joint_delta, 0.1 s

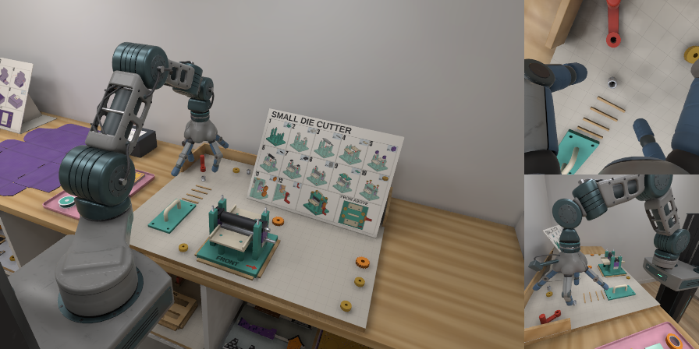R joints -37 33 37 86 0 57 105, 638 137 90, 0 0 -100, -18 -98 0, 88, tips 0 -51 158, 124 0 138, 0 55 158, -124 0 138. Torso joints 579. Base. Camera -269 -471 711, 78 33 -52, 42 -91 5

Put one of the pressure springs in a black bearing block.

R500502512507500480499478t500513500i501500500m500488500r500500501 B500500500
